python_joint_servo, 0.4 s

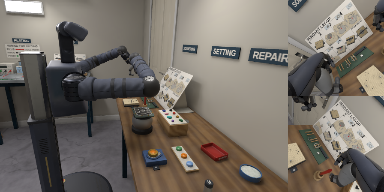R joints 93 29 -72 112 66 -92 64, 509 -32 174, 0 0 -100, 97 26 0, 16, tips 15 25 124, 16 68 125, 6 43 74, -10 40 65, -21 39 59. L joints 100 55 -76 112 79 -81 43, 529 200 203, 0 0 -100, -96 26 0, 19, tips 17 -23 106, 17 -70 107, 6 -43 74, -10 -40 66, -21 -39 60. Torso joints 614. Base. Camera 41 -1014 464, 40 86 -31, 91 -41 3
right.servo_j([1.620, 0.500, -1.251, 1.953, 1.144, -1.611, 1.123])
right.gripper.move(0.016)
right.move_thumb(0.015, 0.025, 0.124)
right.move_index(0.016, 0.068, 0.125)
right.move_middle(0.006, 0.043, 0.074)
right.move_ring(-0.010, 0.040, 0.065)
right.move_little(-0.021, 0.039, 0.059)
left.servo_j([1.748, 0.967, -1.320, 1.960, 1.383, -1.418, 0.742])
left.gripper.move(0.019)
left.move_thumb(0.017, -0.023, 0.106)
left.move_index(0.017, -0.070, 0.107)
left.move_middle(0.006, -0.043, 0.074)
left.move_ring(-0.010, -0.040, 0.066)
left.move_little(-0.021, -0.039, 0.060)
torso.move(0.614)
base.move(0.000, 0.000, 0.000)

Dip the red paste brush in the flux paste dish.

right.servo_j([1.576, 0.513, -1.287, 1.985, 1.093, -1.579, 1.148])
right.gripper.move(0.014)
right.move_thumb(0.015, 0.026, 0.124)
right.move_index(0.015, 0.068, 0.125)
right.move_ring(-0.010, 0.041, 0.066)
left.servo_j([1.746, 0.967, -1.321, 1.961, 1.380, -1.416, 0.743])
left.gripper.move(0.018)
left.move_thumb(0.017, -0.023, 0.107)
left.move_index(0.016, -0.070, 0.107)
left.move_ring(-0.010, -0.041, 0.066)
left.move_little(-0.021, -0.039, 0.059)
torso.move(0.615)
